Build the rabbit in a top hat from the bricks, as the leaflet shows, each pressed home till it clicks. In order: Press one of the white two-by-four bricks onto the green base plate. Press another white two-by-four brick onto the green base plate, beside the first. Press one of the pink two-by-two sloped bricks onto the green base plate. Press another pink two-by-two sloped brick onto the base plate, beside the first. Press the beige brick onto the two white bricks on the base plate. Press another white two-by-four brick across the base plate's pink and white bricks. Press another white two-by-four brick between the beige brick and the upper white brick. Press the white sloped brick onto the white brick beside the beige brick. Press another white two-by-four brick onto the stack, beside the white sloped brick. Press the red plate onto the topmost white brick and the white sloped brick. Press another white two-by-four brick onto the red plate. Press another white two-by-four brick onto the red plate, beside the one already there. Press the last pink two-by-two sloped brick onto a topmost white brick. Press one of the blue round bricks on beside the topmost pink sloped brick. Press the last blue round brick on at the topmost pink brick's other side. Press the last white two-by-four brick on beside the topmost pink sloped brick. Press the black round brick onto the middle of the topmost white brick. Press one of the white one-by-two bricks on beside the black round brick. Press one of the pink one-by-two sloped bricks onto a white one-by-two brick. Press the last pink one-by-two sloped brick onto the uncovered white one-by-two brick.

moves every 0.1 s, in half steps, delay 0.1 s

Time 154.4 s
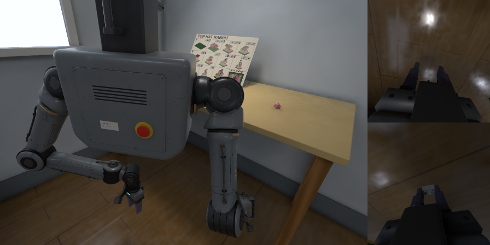C528 R572730391501600500580499560030e535621334 L449697394500600499577500436047e363617387

R434444433
R434444431
R436444434e447436432
R439448439e451436441
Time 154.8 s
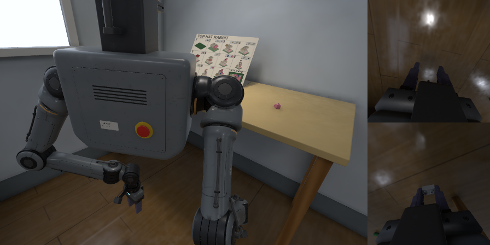C528 R557717376501600500580500560030e524609316 L449697394500600499577500436047e363617387

R451460451e464446456
R468474467
R485488485
R496496497
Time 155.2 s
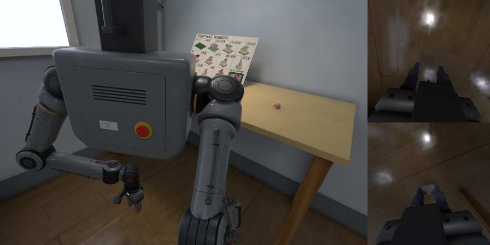C528 R547709366500600500580500560030e515598306 L449697393500600499577500436047e363617387

hold
hold
hold
hold
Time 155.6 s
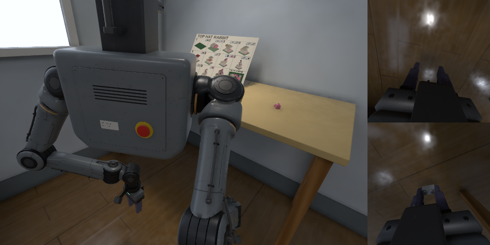C528 R547709367500600500580500560030e515597306 L449697394500600499577500436047e363617387

R498502500
R498502500
hold
hold
hold
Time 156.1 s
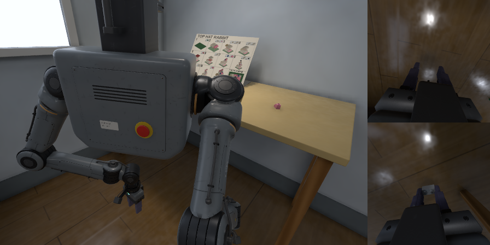C528 R547709367500600500580500560030e515597306 L449697394500600499577500436047e363617387

R500498498 L500498500
R500494500 L500494500
R500488500e500488500 L500488500e500486500
R500480500e502480502 L500482500e502478500
R500476500e502474502 L500476500e502472500
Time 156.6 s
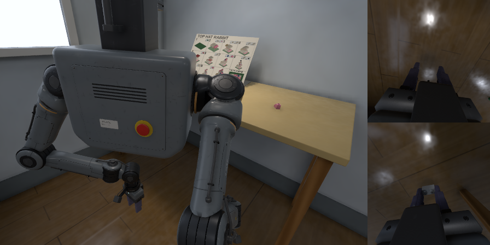C528 R547707366500600500580500560030e515595306 L449695394500600499577500436047e362616387

R500470500e502470502 L500470500e500468498
R500464500e500464500 L500462500e500462498
R500458500e500460500 L500458500e500460500
R500452500e498458498 L500454500e498458502
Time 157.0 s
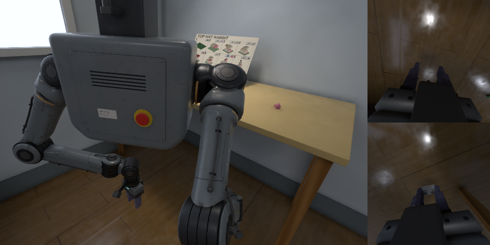C528 R547699366500600500580500560030e515588306 L449687394500600499577500436047e362608387

R500450500e498456498 L500450502e498458502
R500454500e498458500 L500454500e500458502
R500458500e500460500 L500458500e500458500
R500460500e502460500 L500460500e500460500
